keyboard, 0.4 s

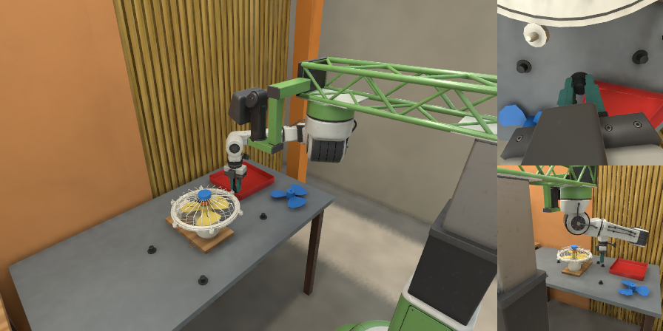R -67 749 1152, 0 100 0, -91 0 41, 18. Base. Camera 873, 0 48 88, 100 1 0

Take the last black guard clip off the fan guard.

> d3 f71 w18 q2 x18
